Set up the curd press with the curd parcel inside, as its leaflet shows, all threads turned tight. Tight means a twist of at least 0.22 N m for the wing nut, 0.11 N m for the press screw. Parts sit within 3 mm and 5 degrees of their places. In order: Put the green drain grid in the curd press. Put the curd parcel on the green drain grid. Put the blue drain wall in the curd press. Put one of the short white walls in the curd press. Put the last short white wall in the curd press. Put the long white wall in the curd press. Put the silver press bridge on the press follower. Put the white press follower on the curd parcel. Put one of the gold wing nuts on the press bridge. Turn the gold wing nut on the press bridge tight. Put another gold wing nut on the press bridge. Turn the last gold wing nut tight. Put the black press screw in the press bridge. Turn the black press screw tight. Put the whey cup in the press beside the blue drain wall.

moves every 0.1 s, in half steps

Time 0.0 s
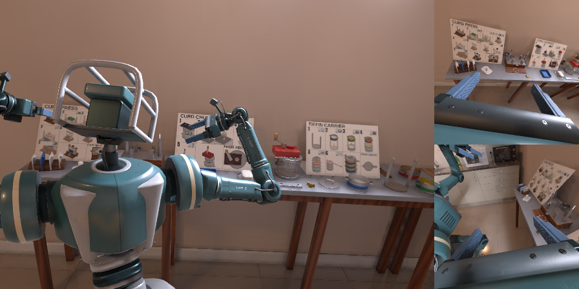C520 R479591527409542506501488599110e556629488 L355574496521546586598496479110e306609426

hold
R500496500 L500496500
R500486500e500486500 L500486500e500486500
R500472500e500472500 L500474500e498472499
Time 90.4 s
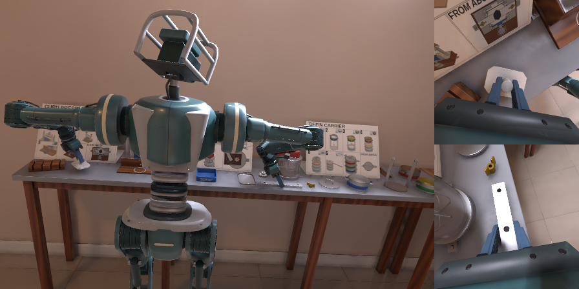C520 R598668579553585500498501400030e600586522 L345654585523594525574500433021e333577501

L505398503500484500500
L513396506500480500500
Re498500499 L524398512500478500500e500506493
L537404517501476498500
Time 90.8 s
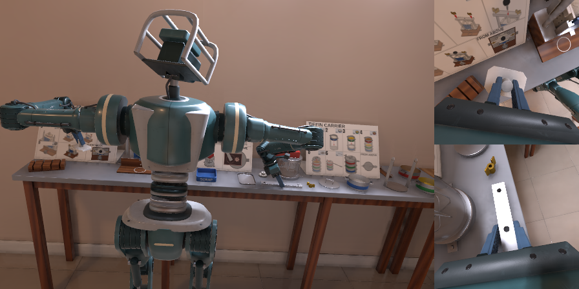C520 R598668579553585500499501400030e600586522 L348632586519594528583500444021e334577496

L558418526501476498500
L576438531500478500500
L589460536500480500500
L596478538501480498500
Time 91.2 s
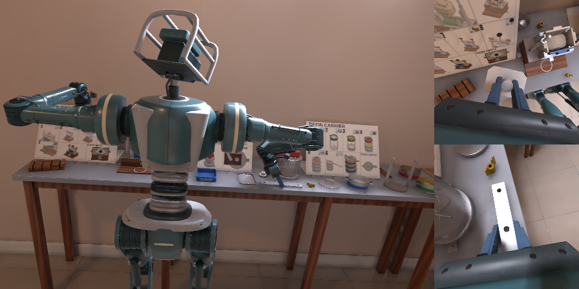C520 R598668579553585500499501400030e600586522 L363617593513594531591500460021e333574506

L597484539501480498500
L598484538501482498500
L600484539501482498500e523470585
L600486539501482498500e535468593
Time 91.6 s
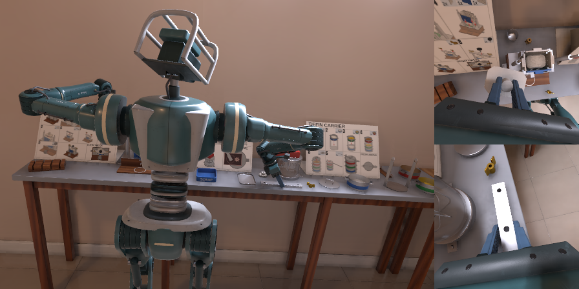C520 R598668579553585500499501400030e600586522 L385614602509594533596500473021e337569524

L597486539500482500500e540466589
L598492538500480500500
L594508537501476498500
L586532534501476498500
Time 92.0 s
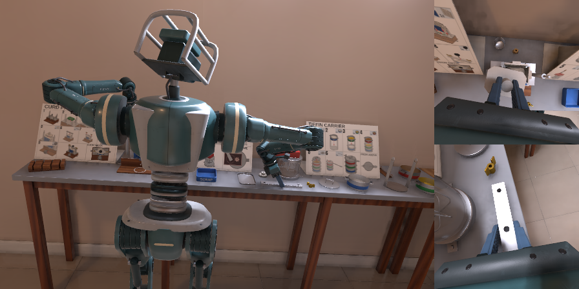C520 R598668579553585500499501400030e600586522 L407613611503594534599500489021e348563545

L555562522501478498500
L527584510501482498500
L506580502501490498500
L500560500e503520507
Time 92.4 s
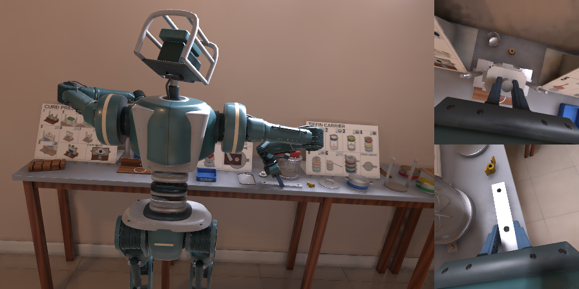C520 R598668579553585500499501400030e600586522 L414629615499594534600500502021e354567554

L498530499e503504502
Re500498503 Le502500501
hold
hold
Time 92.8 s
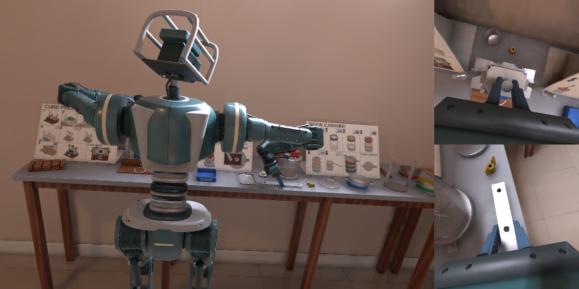C520 R598668580553585500498501400030e600585522 L414632615499594534600500502021e354568554

hold
L500500500
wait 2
L500504500499498502500
L499508502497498500500
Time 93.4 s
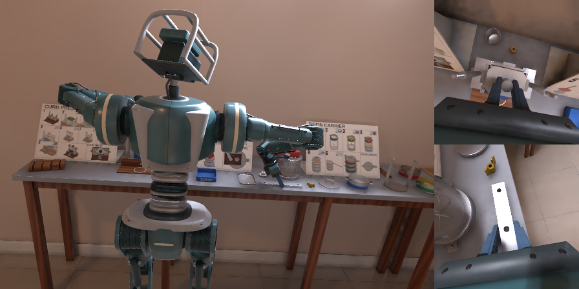C520 R598668579553585500499501400030e600585522 L414633615499594534600500503021e354568554

L499512502497500500500
L500512500
L501512498
L501512498
